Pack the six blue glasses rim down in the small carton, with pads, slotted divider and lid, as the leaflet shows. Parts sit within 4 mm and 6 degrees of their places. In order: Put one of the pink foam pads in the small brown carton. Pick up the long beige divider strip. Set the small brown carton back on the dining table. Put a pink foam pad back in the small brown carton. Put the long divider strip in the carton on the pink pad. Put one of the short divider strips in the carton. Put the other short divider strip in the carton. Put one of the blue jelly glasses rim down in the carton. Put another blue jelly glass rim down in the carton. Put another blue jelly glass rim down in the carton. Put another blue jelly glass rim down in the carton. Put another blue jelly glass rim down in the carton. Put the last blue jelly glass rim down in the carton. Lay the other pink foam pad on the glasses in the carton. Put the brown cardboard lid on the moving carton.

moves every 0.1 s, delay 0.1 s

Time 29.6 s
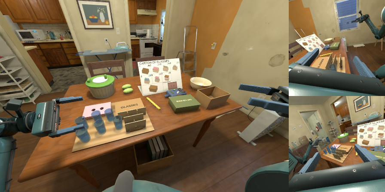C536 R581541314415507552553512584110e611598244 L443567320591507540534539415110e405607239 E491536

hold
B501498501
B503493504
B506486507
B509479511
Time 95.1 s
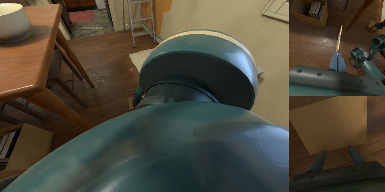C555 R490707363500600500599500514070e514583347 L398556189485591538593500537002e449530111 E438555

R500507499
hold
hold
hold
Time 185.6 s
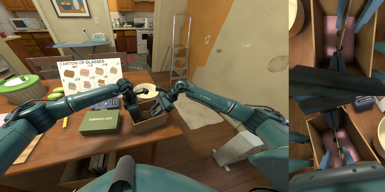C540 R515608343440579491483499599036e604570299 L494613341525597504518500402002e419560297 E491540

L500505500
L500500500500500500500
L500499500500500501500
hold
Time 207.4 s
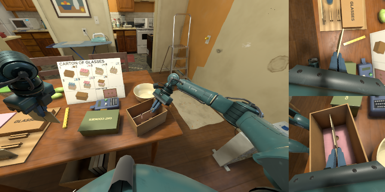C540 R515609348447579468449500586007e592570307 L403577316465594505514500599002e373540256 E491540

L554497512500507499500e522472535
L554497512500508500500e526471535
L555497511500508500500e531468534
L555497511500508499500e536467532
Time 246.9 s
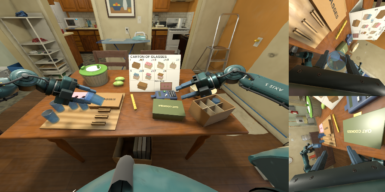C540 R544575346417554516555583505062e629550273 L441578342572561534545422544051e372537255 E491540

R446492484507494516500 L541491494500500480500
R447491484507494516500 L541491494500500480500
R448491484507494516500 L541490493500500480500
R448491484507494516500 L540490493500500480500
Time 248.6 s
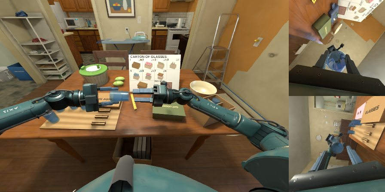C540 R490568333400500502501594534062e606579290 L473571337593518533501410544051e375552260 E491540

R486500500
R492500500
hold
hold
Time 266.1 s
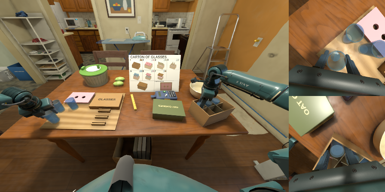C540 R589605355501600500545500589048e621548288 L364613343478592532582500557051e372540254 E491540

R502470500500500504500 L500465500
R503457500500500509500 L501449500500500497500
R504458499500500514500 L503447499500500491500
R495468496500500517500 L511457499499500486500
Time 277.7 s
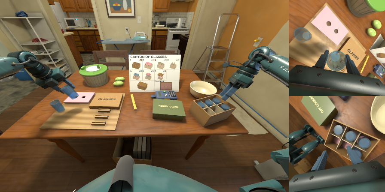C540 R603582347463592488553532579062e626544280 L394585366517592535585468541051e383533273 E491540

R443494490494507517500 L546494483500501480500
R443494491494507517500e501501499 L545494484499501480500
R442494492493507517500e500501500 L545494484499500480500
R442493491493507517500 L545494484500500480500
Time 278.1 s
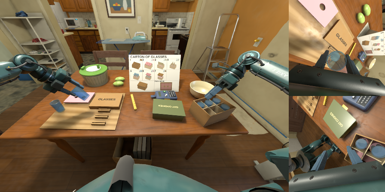C540 R579580343441579485551551570062e627545279 L413582359543583535573445541051e378536267 E491540

R443494491494507517500 L545493484500500480500e494508490
R443493492494507516500 L545492484500500480500e495506491
R443493492494507516500 L545492484500500480500
R443493492494507517500 L544493483499500480500
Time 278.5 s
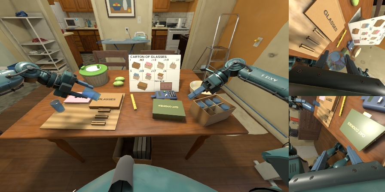C540 R554576339423562485543568560062e626547279 L432579352565567535554426542051e375539262 E491540

R444493492494507517500 L544492483499501480500
R444492492493507517500 L544491483500501481500
R444492492493508517500 L544491484500500481500
R445492492494508516500 L543491484500500480500
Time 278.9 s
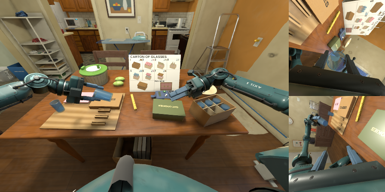C540 R531573336409540488530582549062e625551282 L451575345582546534531415542051e374544259 E491540

R445492493494507516500e489516512 L543491484500500480500
R445492493494507517500e485518515 L542491484500500480500
R445494494494508517500 L534493487500501484500
R446495497494508516500 L519496492500500491500
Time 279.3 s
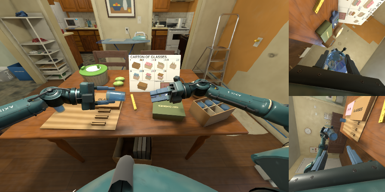C540 R507570333401516495513591539062e620558287 L469572338591522534505410543051e375552259 E491540

R456496499495506513500 L508498497500500496500
R474498500497504508500 L502499499
R489499501
R497500500500501501500
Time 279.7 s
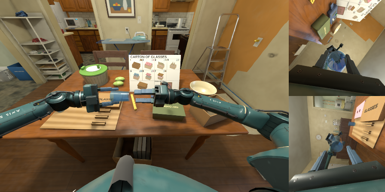C540 R492568333400501501501595532062e611569293 L473571337593516534500410543051e376556259 E491540

R499500500
hold
hold
hold
R491500500
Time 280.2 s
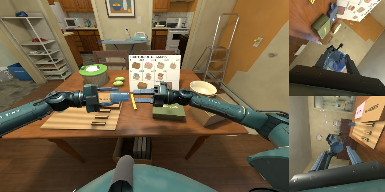C540 R492568333400500502501595532062e610569293 L473571337593516534500410543051e376556259 E491540

R483501500
R481501500
R486500500500501500500
R492500499
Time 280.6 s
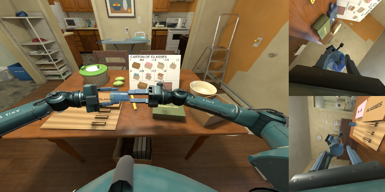C540 R485569333400500502501595532062e607570296 L473571337593516534500410543051e376556259 E491540

hold
R500500500
R501500500500500500472
hold
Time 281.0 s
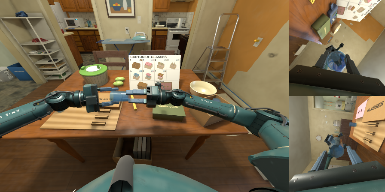C540 R484569333400500502501595533061e605570297 L473571337593516534500410543051e376556259 E491540

R500500500
hold
hold
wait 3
L501500500500500500515
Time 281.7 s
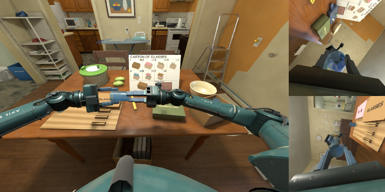C540 R484569333400500502501595533043e606570297 L473571337593516534500410543051e376556259 E491540

hold
hold
hold
R508500501500500499500 L489501500500500501500
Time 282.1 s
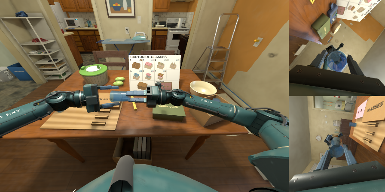C540 R484569333400500502501595533043e606570297 L473571337593516534500410543066e376556260 E491540

R522500502500500496500 L469502502500500503500
R535501503500500492500 L456506505500499508500
R542503504500500487500 L456510508499499514500
R546504505499499483500 L459513510499499517500
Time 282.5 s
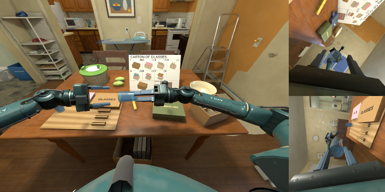C540 R495569334400509503509594532043e612565294 L460573338591524535507410543066e374554255 E491540

R547504506499499482500 L459514511499499518500
R547504506500500481500 L459514510499499519500
R548504506500500481500 L459513510499499519500
R549504506500499482500 L459513510499498519500
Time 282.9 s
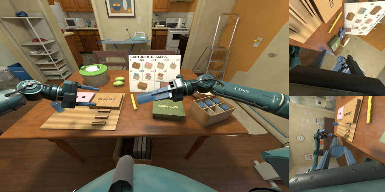C540 R515571336406535503534589532043e622551286 L442579343581548535531416544066e372548253 E491540

R549504506500499482500 L458513510499498519500
R549503506500500481500 L458512511499499519500
R549503506500500481500 L458512511499499519500
R549503507500500482500e502495495 L458512510499498518500e502489506
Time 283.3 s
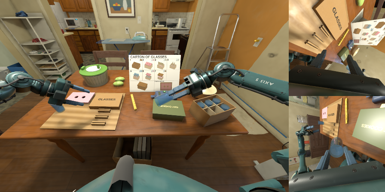C540 R536572338419559502557576531043e627545279 L424584347564568536552428546066e372544254 E491540

R549503507500500482500e504492494 L458512510499498518500
R550503506499500481500 L457512510499499519500
R550502506499499481500 L457512510499499519500
R550503506500499482500 L457511510499498519500
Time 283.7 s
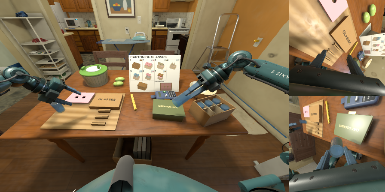C540 R557574341438579502575558530043e628542276 L406590352542583536568445548066e373540257 E491540

R550502506500499482500 L457510510499498519500
R551502506500500481500 L457510510499499519500
R550502507500500481500 L457511510499499518500
R550501507500499481500 L457510510499498518500
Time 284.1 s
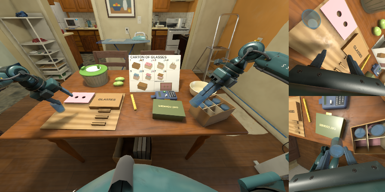C540 R579575343462592501588536530043e629540275 L387594356517592535580466550066e375538261 E491540

R551500507500499481500 L456509510499498519500
R550504506500499481500 L456508510500499519500
R547511506499499481500 L457509510500499519500
R536513505499499485500 L466508508499499515500
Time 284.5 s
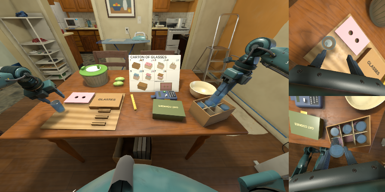C540 R603577345491600500595508530043e628540276 L366598361488593534585492552066e379538268 E491540

R520509503500500491500 L480505505499499509500
R508505501 L491502502500499504500
hold
R501501501500499499500
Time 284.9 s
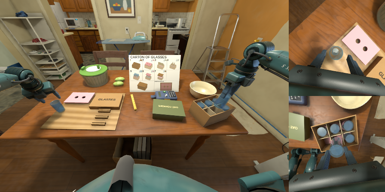C540 R609580346499600500595501530043e629540275 L361600362480592533585500553066e380539270 E491540

hold
L500500500
hold
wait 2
R501508498 L498511503
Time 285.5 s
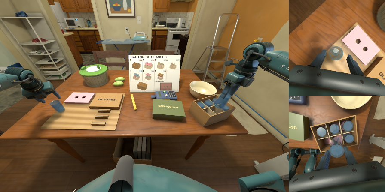C540 R609580346500600500595500531043e628540276 L361600362480592533585500553066e380539270 E491540

R503518496 L496521505
R502524497499501500500 L496524506
R501526499 L497519505
R500532500 L498518504
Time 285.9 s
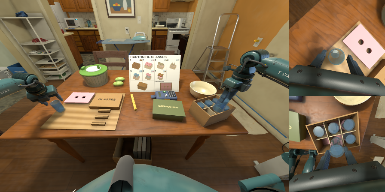C540 R610588345500600499595500530043e629541274 L359608364480592533585500553066e382542273 E491540

R500536499 L498517503
R500530500 L499510503
R500521500
R500515500
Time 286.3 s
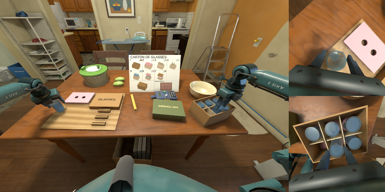C540 R610601345500600499595500530043e629543273 L359613365480592533585500553066e384546275 E491540

R500512499
R500506500 L500500500
hold
hold
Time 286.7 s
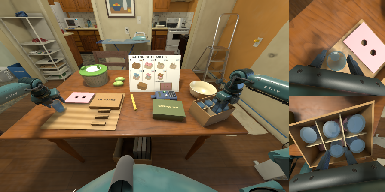C540 R610605345500600499595500530043e629544274 L359613365480592533585500553066e384546275 E491540

R500500500500500500510 L500500499500500500476
R500500500500500500509
hold
hold
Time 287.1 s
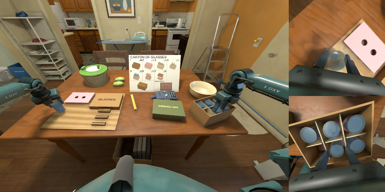C540 R610605345500600499595500530053e629544274 L359613365480592533585500553050e384545275 E491540

R500496500500500501500 L500496501
R502479500499501503500 L500478500500500498500
R504461499498502505500 L502458500500500494490
R504456498496504509500 L504448499500500489500
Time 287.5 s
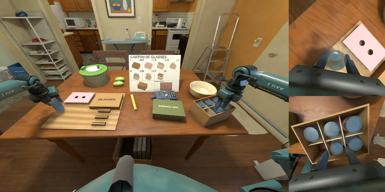C540 R610599345497600498596503529052e629544273 L359607365482593533585498553050e384544275 E491540

R499461497495506514500 L508451498500501484500
R483473497494506516500 L519462496500501482500
R465484495493506516510 L531473493500500481500
R453491493493507516500 L543484490499500482500
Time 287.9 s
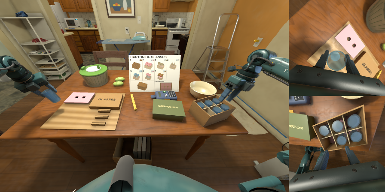C540 R606585344477597492595524521052e629542274 L365589364503594533582478552050e383538274 E491540

R449494493493507516500 L551491488499500482500
R448495493493507516500 L555494487499500481500
R448495494494507516500 L555495486500500481500
R448493494494507516500 L555495486500500481500
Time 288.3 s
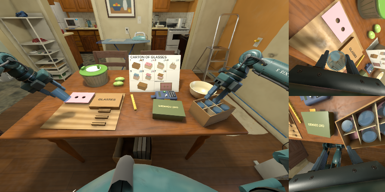C540 R582582341451586486587550506062e628543277 L389584358531589533572455553050e377539265 E491540

R448493493494506516500 L555494486499500481500
R448493494494506517500e498502504 L554494487499501481500e493505489
R449494494493507517500e498502503 L554494487499500481500e494506489
R449493494493507516500e498503504 L555493486500500481500e495506489
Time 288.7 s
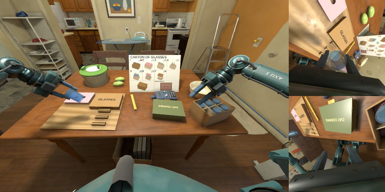C540 R562579338433573484574567495062e627545278 L409582353552579532560440553050e375541261 E491540

R449493494494507516500 L555493486500500481500
R449492495494507516500 L554493487499500481500
R450492495494507516500 L553493487499500481500
R450492495494507516500 L553493487500500481500
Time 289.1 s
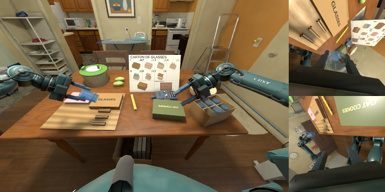C540 R540576336417554486556581481062e626547280 L432578347571563531541426554050e373544258 E491540

R450492495494507517500 L553492487500500481500
R450492495494507517500 L553492486500501481500
R450493496494507516500 L553492486500501481500
R450493496494507516500 L552491487500500481500
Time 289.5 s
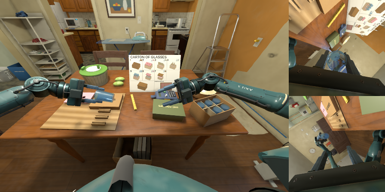C540 R519572334405531490533589468062e623552284 L455575341586541531520418554050e374549257 E491540

R451492496494508516500 L549491488500500482500
R452493498494508516500 L533494491500500488500
R454495500495507515500 L516497495500500494500
R468497500497505511500 L505499499
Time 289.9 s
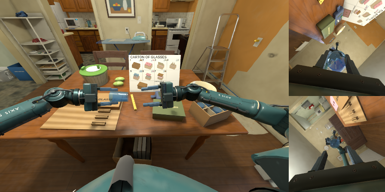C540 R496569333400505499505590457062e613564293 L472572337593521531501416554050e376557260 E491540

R485499500499503505500
R496500501500501502500
R498500500
R499500500 L500500500
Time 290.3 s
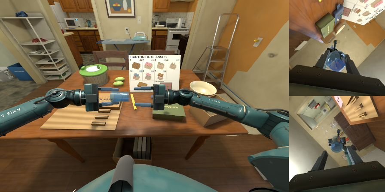C540 R492569333400500502499590456062e611568294 L473572337593521531501416554050e377557260 E491540

hold
hold
R491500501
R482500501500501500500
R480500501
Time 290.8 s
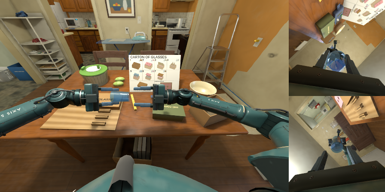C540 R490569333400500502499590456062e610568294 L473572337593521531501416554050e376557260 E491540

R485501500
R492500500
hold
hold
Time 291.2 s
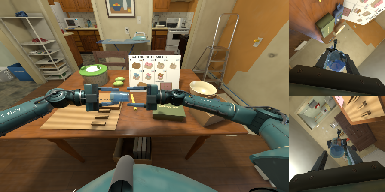C540 R484569334400500502499590456062e605569298 L473572337593521531501416554050e377557260 E491540

R500500500500500500472
hold
hold
hold
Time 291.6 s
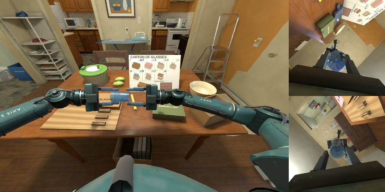C540 R484569334400500502499590456050e605569298 L473572337593521531501416554050e377557260 E491540

hold
hold
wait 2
L500500499500500500516
hold
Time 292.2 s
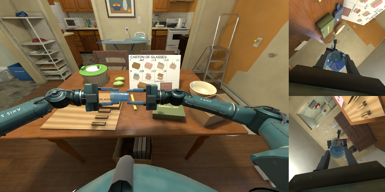C540 R484569334400500502499590456044e605569298 L473572337593521531501416554050e377557260 E491540

L500500500
hold
hold
L500500500
R508500500500500499500 L490500499500501501500
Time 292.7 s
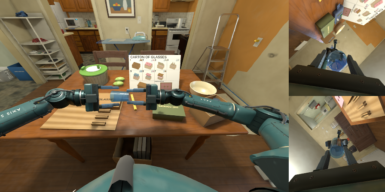C540 R484569334400500503499590456044e605569298 L473572337593521531501416554066e377557260 E491540

R521501501500500497500 L472501498501501504500
R532502502500500493500 L463501497503502508500
R538503502500499487500 L468502494505504513500
R541504503500499483500 L474503492506505517460
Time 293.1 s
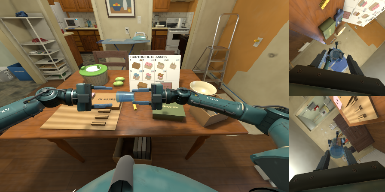C540 R491569334400505503504590456044e611564295 L463572336592526530507415552066e374555256 E491540

R542504503500500481500 L476503491506505518460
R542504503500500481500 L476503492506505518460
R542504504500500481500 L475503492506505519460
R543504504499500482500 L475503492506506519460
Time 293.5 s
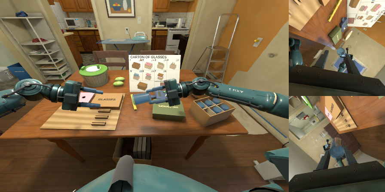C540 R509571335405531503527585455044e621549288 L452573333585546527532416543048e371549252 E491540

R543504504499500482500 L475502492506506518461
R543504504500499481500 L475502492506505518500
R543504503500499481500e507487490 L475503492506505518500
R544503503500500481500 L474502493506505518500
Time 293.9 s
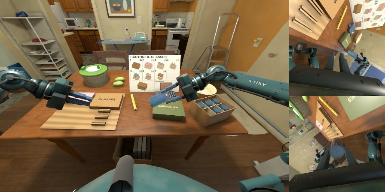C540 R530573336419559502552573455044e626541280 L440574329570567526560426530007e370543247 E491540

R544503504500500482500 L474501493506505518500
R544503504500499482500 L474502492506505518500
R544502504499499481500 L474501493506506518500
R544502504500500481500 L474501493506506518500
